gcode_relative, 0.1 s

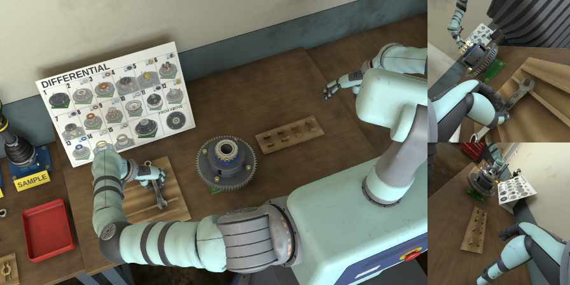R 421 -269 154, 0 1 -100, 50 87 1, 81, tips 13 -8 104, 18 86 105, 4 86 105. L 417 352 24, -3 -7 -100, 3 100 -7, 10, tips 12 -27 104, 18 -50 105, 4 -50 104. Base. Camera -170 375 1180, 49 -18 -85, -37 -93 -1

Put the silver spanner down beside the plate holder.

T1 G91 G1 X0.0 Y0.0 Z0.0 A0.0 B0.0 C0.0 S80.1
T2 G91 G1 X0.0 Y0.0 Z0.0 A0.0 B0.0 C0.0 S13.8
T2 M100 (thumb) 0.0 1.5 0.1
T2 M100 (index) 0.1 -1.3 0.1
T2 M100 (middle) 0.0 -1.3 0.1
